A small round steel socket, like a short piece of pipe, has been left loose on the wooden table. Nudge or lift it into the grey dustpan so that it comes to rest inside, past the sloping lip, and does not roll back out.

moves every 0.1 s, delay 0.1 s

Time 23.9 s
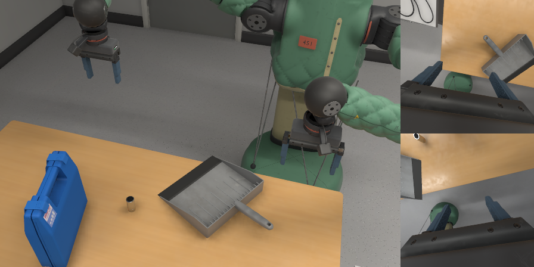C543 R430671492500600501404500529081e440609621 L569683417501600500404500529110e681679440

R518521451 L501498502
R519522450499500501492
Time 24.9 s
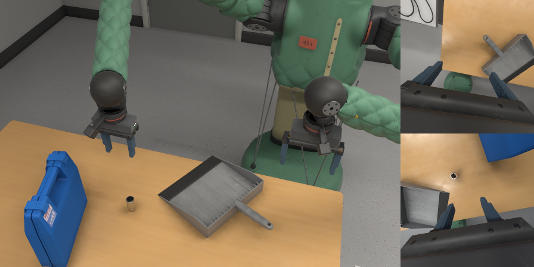C543 R447698441500600501404500529060e451603566 L569683417501600500404501529110e681679440

R511542468
R509545476
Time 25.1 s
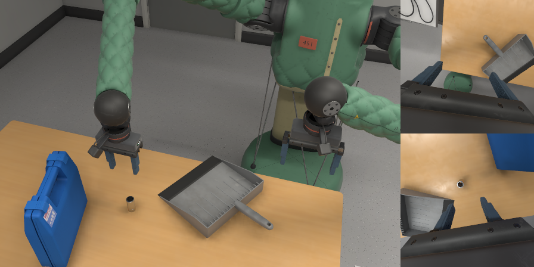C543 R449707433500600501404500529060e453607556 L569683417501600500404501529110e681679440

R505539486
R503531493
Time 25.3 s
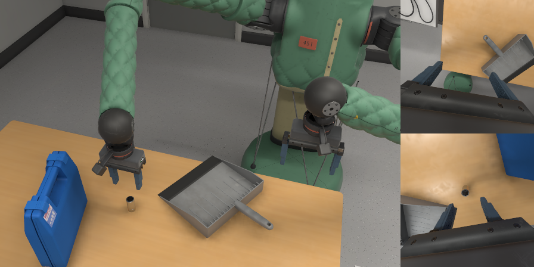C543 R451717429500600501404500529060e455611549 L569684417501600500404501529110e681679440

R501517498
hold
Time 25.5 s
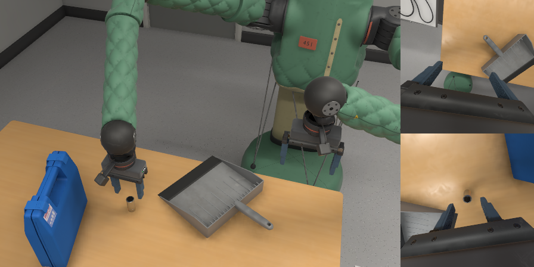C543 R451723428500600501404500529060e455615545 L569683417501600500404501529110e681679440

hold
R501497501
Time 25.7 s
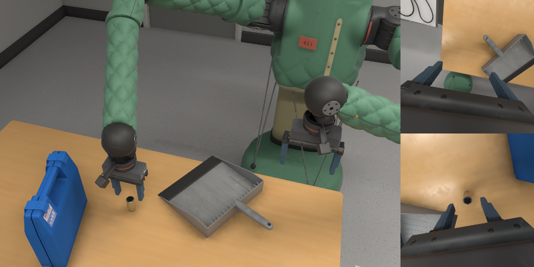C543 R451724428500600500404500529060e455616545 L569683418501600500404501529110e681679440

hold
R501498501
R501496501
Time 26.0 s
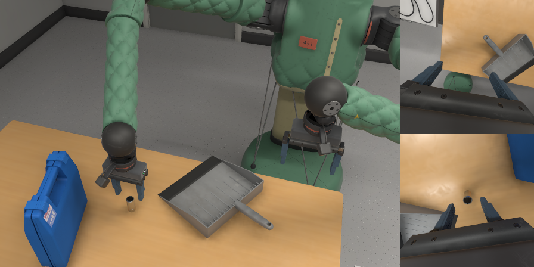C543 R451724428500600500404500529060e455616545 L569683417501600500404500529110e681679440

R502496502
hold
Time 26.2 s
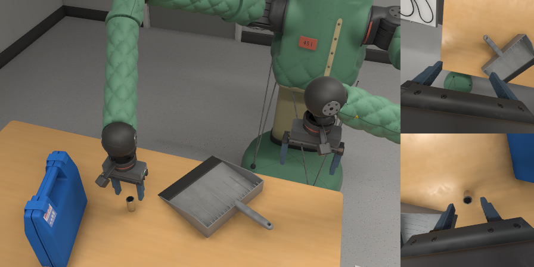C543 R451723428500600500404500529060e455616545 L569683417501600500404501529110e681679440

R501498501
hold
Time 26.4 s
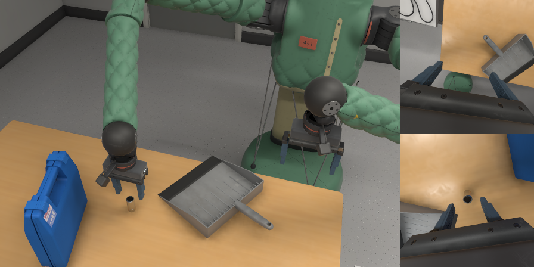C543 R451723428500600500404500529060e455615545 L569683418501600500404500529110e681679440

R501499501
R501507500
R501516500499500501496
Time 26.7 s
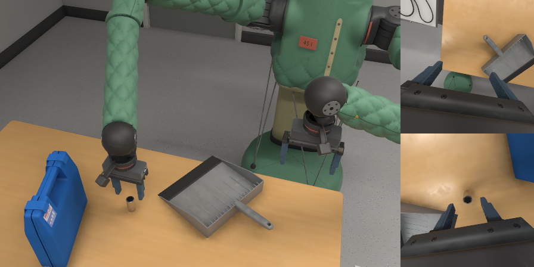C543 R451723428500600500404500529060e455615545 L569683417501600500404500529110e681679440

R500522500e504516482
R500523500500500500490
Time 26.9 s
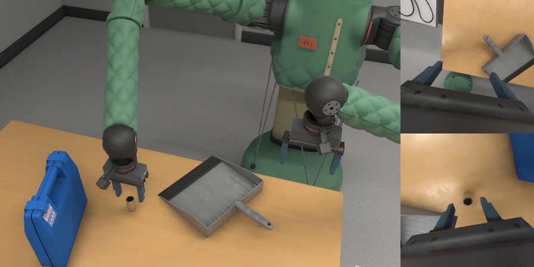C543 R451727428500600500404500529060e455617544 L569683418501600500404500529110e681679440

R501520499
R501515499
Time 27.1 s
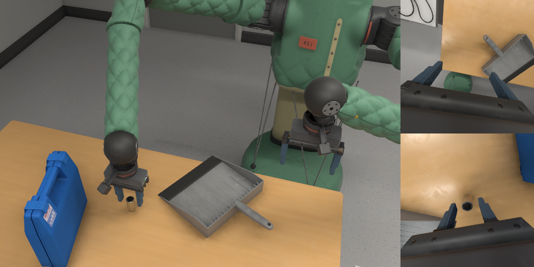C543 R451732428500600500404500529050e455619542 L569683417501600500404501529110e681679440

R501507500
hold
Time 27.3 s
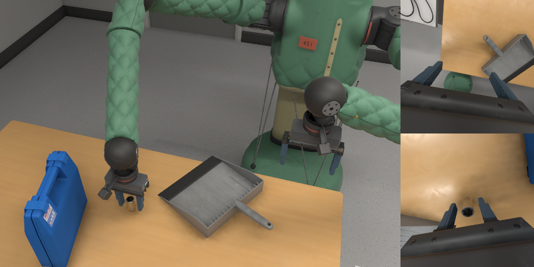C543 R451736427500600500404500529050e455621541 L569683417501600500404501529110e681679440

hold
R501497501500500501460
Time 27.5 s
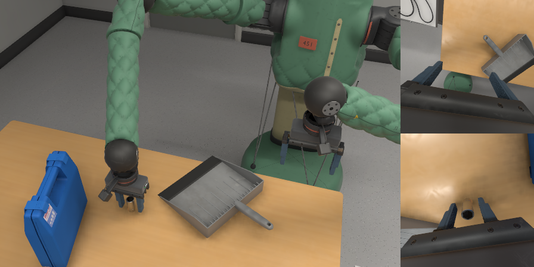C543 R451737427500600500404500529050e455621541 L569683417501600500404501529110e681679440

R501498501500500501460
R501498501500500500460
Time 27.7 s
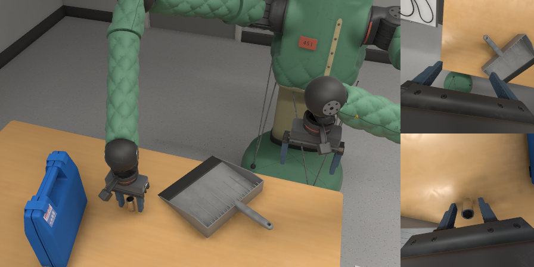C543 R451737427500600500404500529050e455621541 L569683418501600500404500529110e681679440

R501498501500500500460
hold
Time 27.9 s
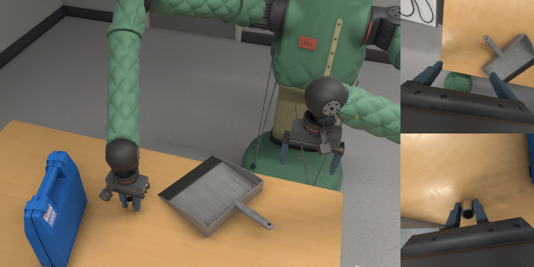C543 R451737427500600500404500529023e455621541 L569683417501600500404500529110e681679440

hold
R501496501
R501490501
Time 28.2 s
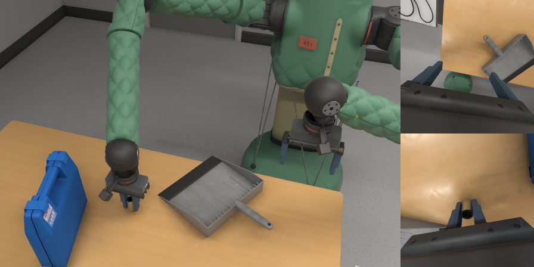C543 R451737427500600500404500529023e455621541 L569683417501600500404501529110e681679440

R502482501
R506474501
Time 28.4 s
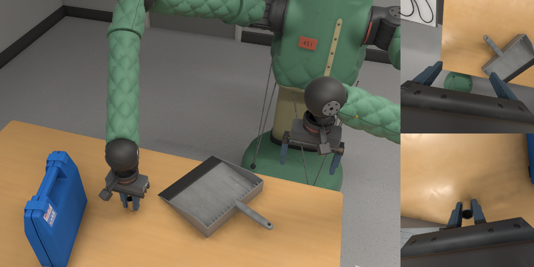C543 R451736427499600500404499529023e455620541 L569683417501600500404501529110e681679440

R511471503
R513474503
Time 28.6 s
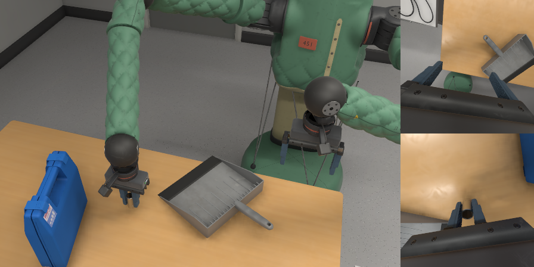C543 R452731427500600500404500529023e455618542 L569683417501600500404501529110e681679440

R512483503
R507491502
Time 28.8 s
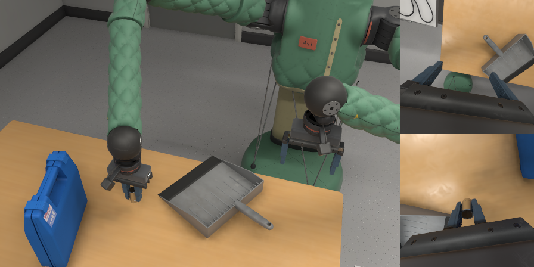C543 R454726428499600500404499529023e456615544 L569683418501600500404500529110e681679440

R503496501
hold
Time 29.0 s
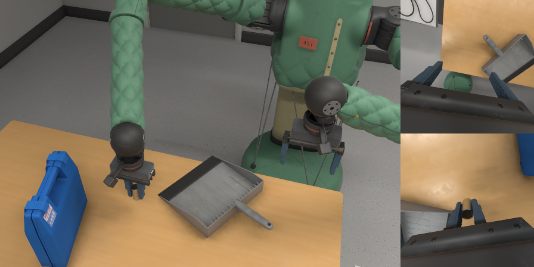C543 R456724428499600500404499529023e456614544 L569683417501600500404500529110e681679440

hold
R511494503
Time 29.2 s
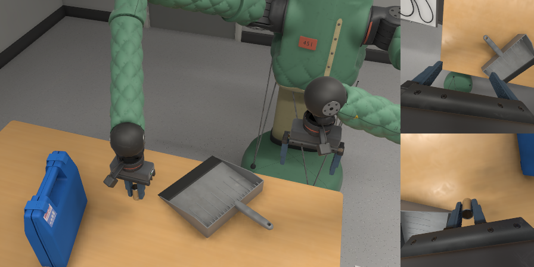C543 R456724428500600500404500529023e456614544 L569683417501600500404501529110e681679440

R522490506
R537486508e504497496
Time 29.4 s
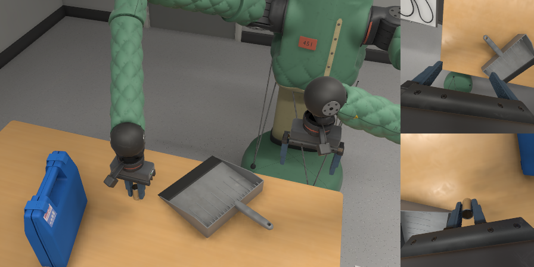C543 R457724428500600500404500529023e456613544 L568683417501600500404501529110e681679440

R547484510e501500498
R553485511
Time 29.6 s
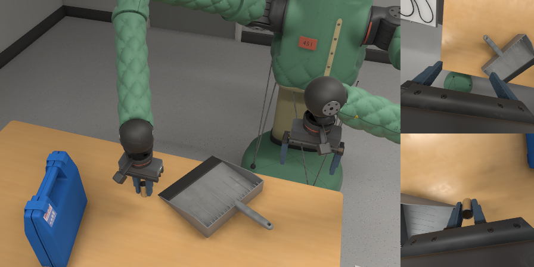C543 R464722430499600500404499529023e457611546 L569683417501600500404500529110e681679440

R556486512500499499500e504500494
R557488512e503504492
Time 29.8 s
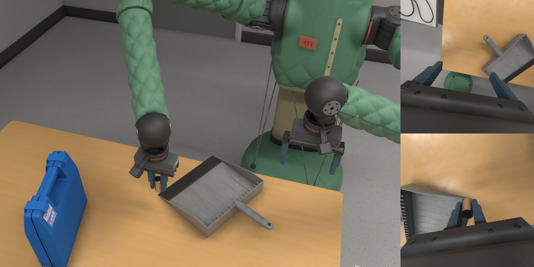C543 R475719432499600500404499529023e457609547 L569683418501600500404501529110e681679440

R558493512e506502489
R557499511e511500483
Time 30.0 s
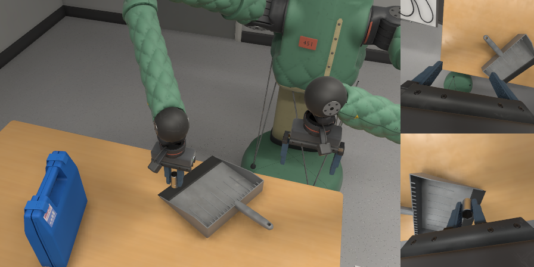C543 R486717434500600500404500528023e458608547 L569683417501600500404500529110e681679440

R555507511e506511481
R546522510e503521478
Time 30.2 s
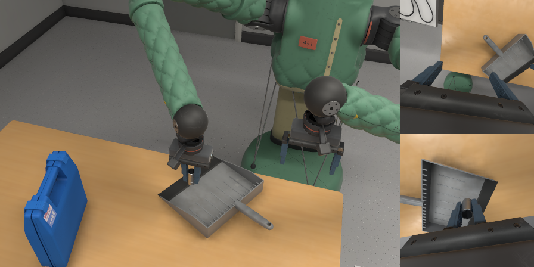C543 R498717436500600499404500528023e460606545 L569683417501600500404501529110e681679440

R536534508e505523474
R521535505
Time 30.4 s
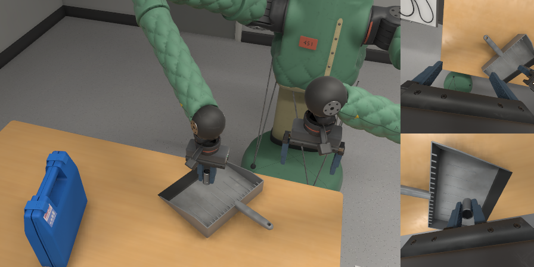C543 R508721438500600500404500528023e460609542 L569683417501600500404500529110e681679440

R511530503
R503520501
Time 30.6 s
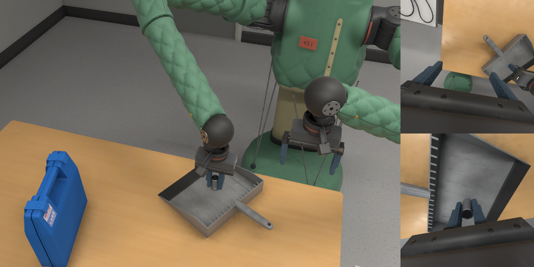C543 R513729439500600500404500528023e461612538 L568683417501600500404501529110e681679440

R501514501
R501506501
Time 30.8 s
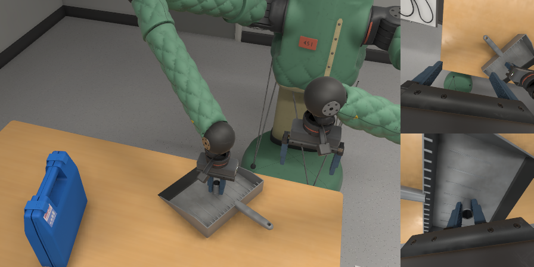C543 R514734439500600500404500528023e461614536 L569683417501600500404501529110e681679440

hold
hold
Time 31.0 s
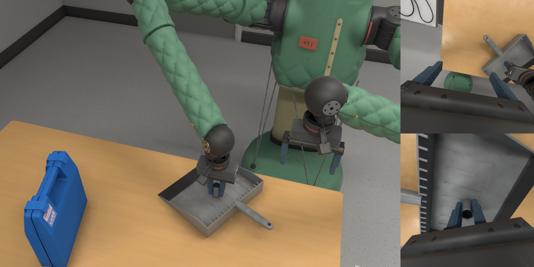C543 R514736439500600500404500528023e462615536 L569683417501600500404501529110e681679440

hold
R500498500500500500537
hold
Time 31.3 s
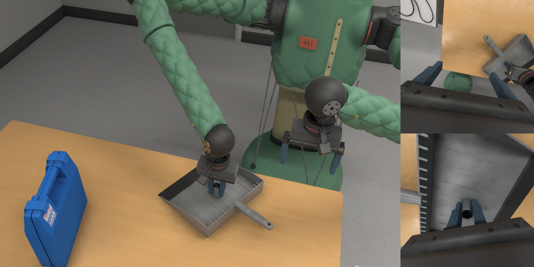C543 R514736439500600500404500528023e462615536 L569683417501600500404500529110e681679440

hold
hold
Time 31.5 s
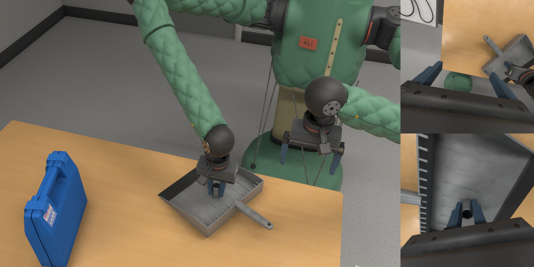C543 R513736439500600500404500528024e461615536 L569683417501600500404500529110e681679440

hold
hold
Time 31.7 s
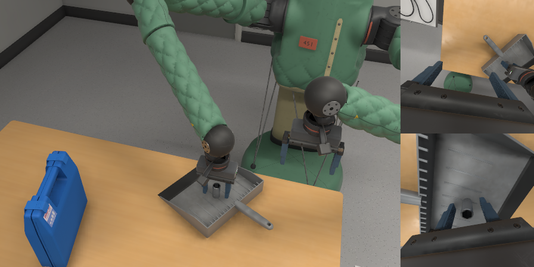C543 R513736439500600500404500528060e461615536 L569683417501600500404501529110e681679440

R501493501
R501483501
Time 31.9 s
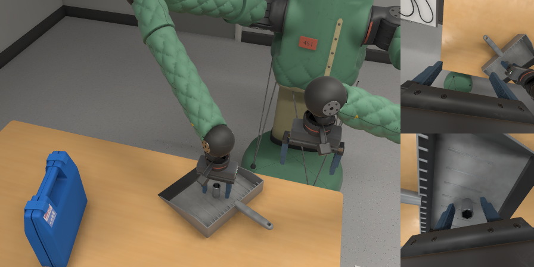C543 R513736439500600500404500528060e461615536 L569683417501600500404500529110e681679440

R501468502
R502454504
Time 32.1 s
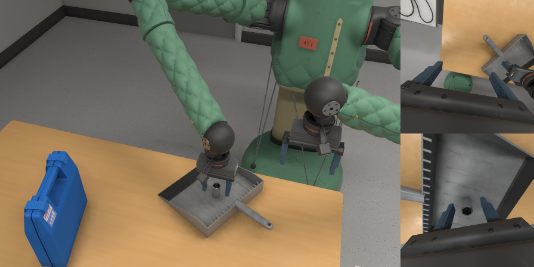C543 R513732439500600500404500528060e461614537 L569683417501600500404501529110e681679440

R504448510
R506447518
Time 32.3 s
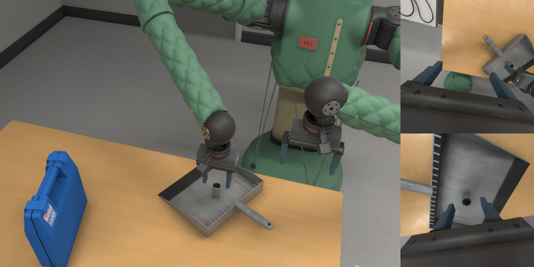C543 R514722440500600499404500528060e461610540 L569683417501600500404500529110e681679440

R507458522
R506470520
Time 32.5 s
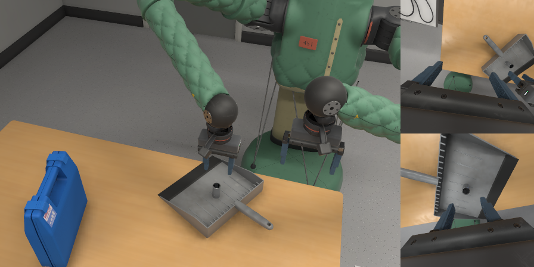C543 R515712444500600499404500528060e460605546 L569683418501600500404500529110e681679440

R505483514
R503492507
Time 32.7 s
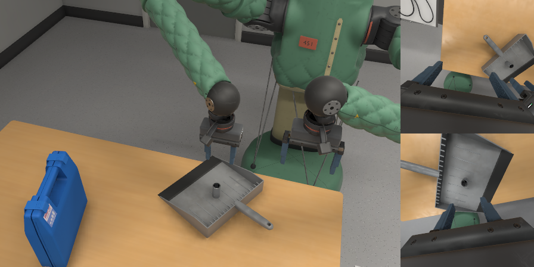C543 R516707448500600499404500528060e460601550 L569683418501600500404500529110e681679440

hold
hold
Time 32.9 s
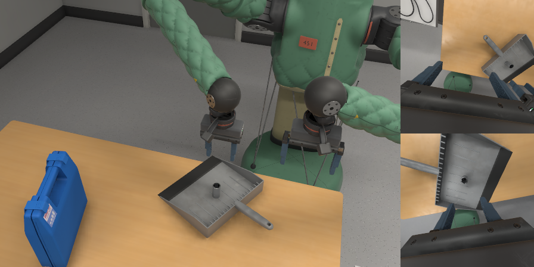C543 R516706449500600500404500528060e460600552 L569683417501600500404500529110e681679440

hold
hold
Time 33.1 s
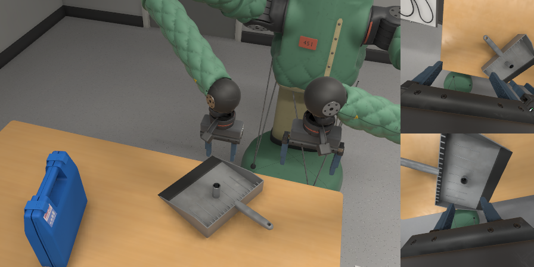C543 R516706449500600500404500528060e460600552 L569684417501600500404500529110e681679440

hold
hold
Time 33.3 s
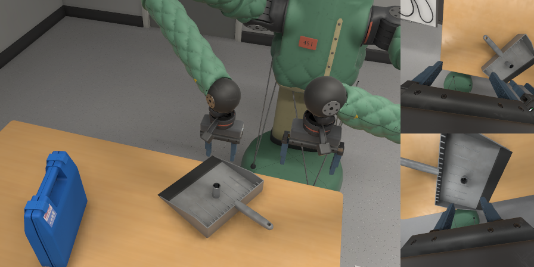C543 R516706449500600500404500528060e460600552 L569683418501600500404500529110e681679440

R501499501
hold
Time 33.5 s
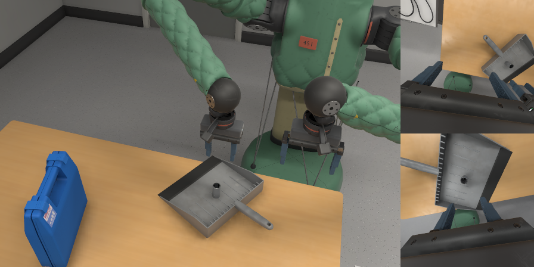C543 R516706449500600500404500528060e460600552 L569683418501600500404500529110e681679440

hold
hold
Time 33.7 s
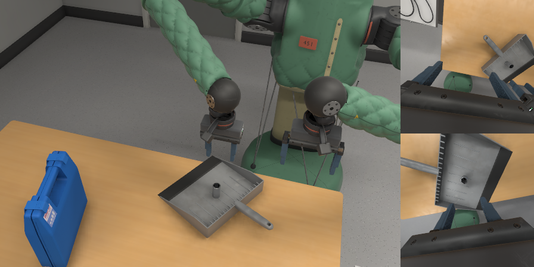C543 R516706449500600500404500528060e460600552 L569683417501600500404500529110e681679440

done
